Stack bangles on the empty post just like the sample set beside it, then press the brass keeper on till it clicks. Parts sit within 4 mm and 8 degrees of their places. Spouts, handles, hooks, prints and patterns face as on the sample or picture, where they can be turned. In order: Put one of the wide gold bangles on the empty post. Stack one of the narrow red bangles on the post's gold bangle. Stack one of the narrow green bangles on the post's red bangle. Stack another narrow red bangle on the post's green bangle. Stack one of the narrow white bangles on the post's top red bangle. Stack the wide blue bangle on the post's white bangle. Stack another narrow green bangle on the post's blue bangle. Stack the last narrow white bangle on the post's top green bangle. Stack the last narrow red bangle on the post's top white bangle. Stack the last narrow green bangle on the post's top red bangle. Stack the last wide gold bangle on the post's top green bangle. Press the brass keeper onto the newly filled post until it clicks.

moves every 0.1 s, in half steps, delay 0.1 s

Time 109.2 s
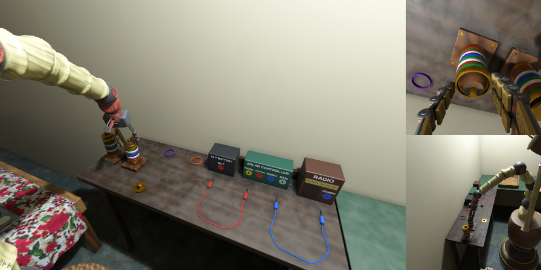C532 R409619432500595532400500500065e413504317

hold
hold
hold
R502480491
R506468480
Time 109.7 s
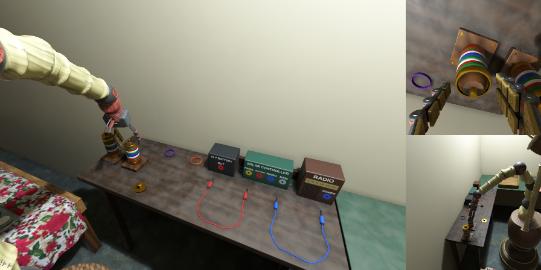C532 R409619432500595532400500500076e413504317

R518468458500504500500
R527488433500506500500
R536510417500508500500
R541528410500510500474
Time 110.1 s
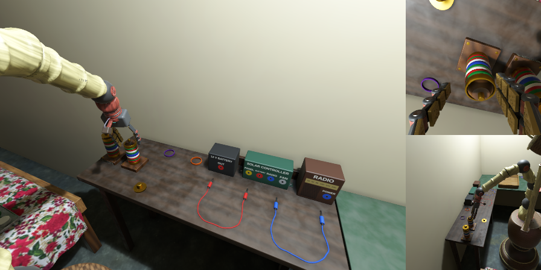C532 R413615423501595532400500503076e414501309

R541544408498510500500
R539550410498510498500
R537554413498510498500
R536556415498510498500
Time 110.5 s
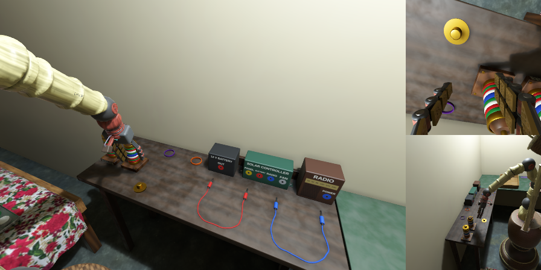C532 R421624405503595532400500509067e415499297

R530562429
R522562449498504500500
R512552471498504500500
R507536484
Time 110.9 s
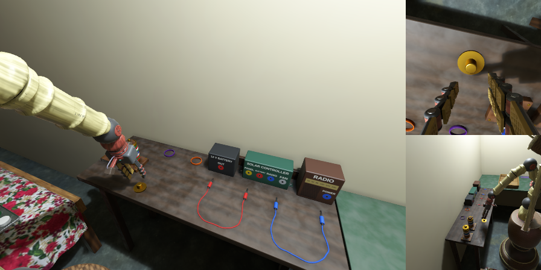C532 R426637392504595531401500514050e416500294

R503516493
hold
hold
R498510500
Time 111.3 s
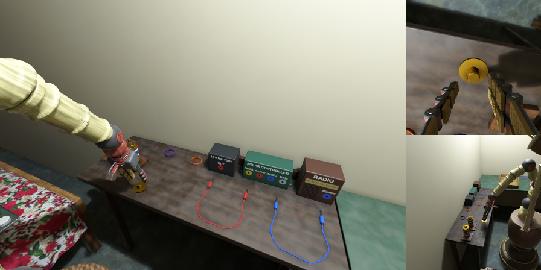C532 R427640391504595530401500515050e416501296

R498526500
R500534500
R500526498500500500465
R500516498
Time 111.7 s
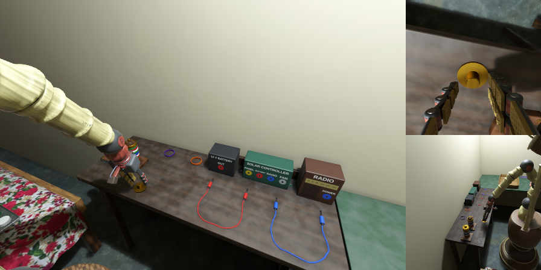C532 R426646392504595530401500515050e417502300

R499506496
hold
R502498498
hold
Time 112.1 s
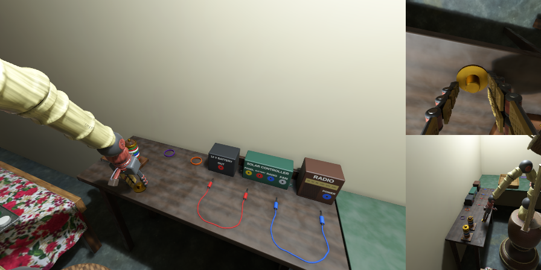C532 R426648392504595530401500515045e417503301

hold
hold
hold
hold
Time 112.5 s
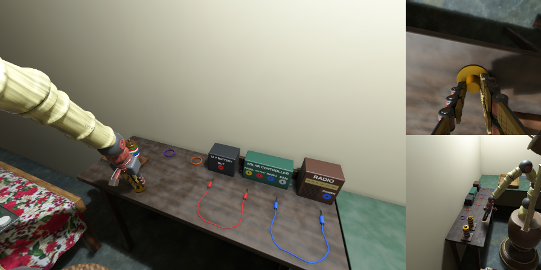C532 R427648392504595530401500515023e417503302

R498476498
R496452501502498500491
R491418516
R486400529500496500500
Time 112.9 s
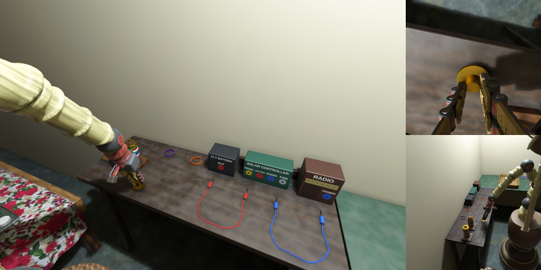C532 R426642392504595531401500514022e416502299

R476394552498494500500
R470402565498492500500
R466406574500492500500
R465408577502492500500
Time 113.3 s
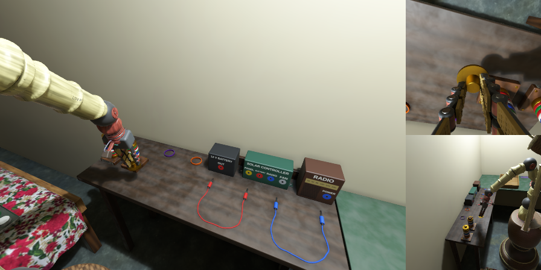C532 R421623403503595530400500510022e415499295

R463410577502492502500
R463418579502492502500
R463440581500492502500
R465466579502492500500
